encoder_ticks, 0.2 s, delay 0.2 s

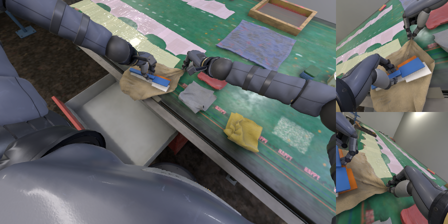R joints 77 16 -99 86 31 -27 70, 592 132 874, 15 40 -90, 74 56 37, 0, tips 13 39 125, 25 48 125, 2 46 125, -10 43 56, -22 42 51. L joints -46 130 17 127 38 -35 102, 479 265 885, -1 -6 -100, -100 2 1, 15, tips 14 -31 124, 23 -60 126, 6 -61 125, -10 -43 56, -22 -41 51. Torso joints 655. Base. Head 22 62. Camera 110 25 1347, 43 18 -88, 38 -93 0
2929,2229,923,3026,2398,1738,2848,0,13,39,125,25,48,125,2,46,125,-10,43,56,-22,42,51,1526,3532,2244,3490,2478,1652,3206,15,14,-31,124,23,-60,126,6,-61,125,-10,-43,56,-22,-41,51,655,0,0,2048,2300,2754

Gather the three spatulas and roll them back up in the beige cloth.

2929,2229,923,3025,2398,1738,2848,0,17,60,117,21,39,121,5,39,120,-10,43,56,-21,42,51,1526,3532,2244,3490,2479,1652,3206,24,14,-26,124,23,-67,126,6,-66,125,-10,-43,56,-22,-41,51,655,0,0,2048,2300,2754
